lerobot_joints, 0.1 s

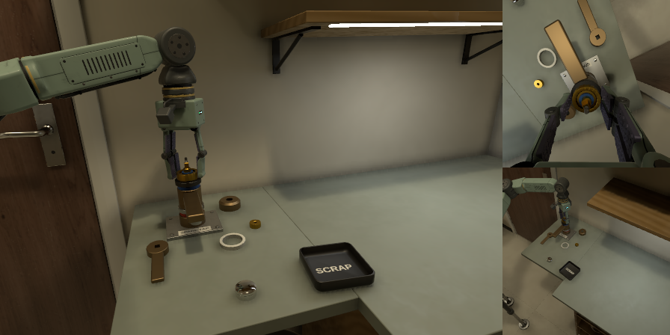R joints -38 105 77 95 73 101 132, 722 -104 136, 0 0 -100, 21 98 0, 49. Torso joints 581. Camera 86 -233 339, 95 -1 -31, -3 -100 -4
{"j1.pos": -37.9, "j2.pos": 105.3, "j3.pos": 76.9, "j4.pos": 95.1, "j5.pos": 73.3, "j6.pos": 101.1, "j7.pos": 131.8, "grip.pos": 41, "t1.pos": 581.3}

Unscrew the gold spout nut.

{"j1.pos": -37.8, "j2.pos": 104.8, "j3.pos": 76.5, "j4.pos": 95.1, "j5.pos": 73.9, "j6.pos": 101.7, "j7.pos": 139.2, "grip.pos": 34, "t1.pos": 581.3}
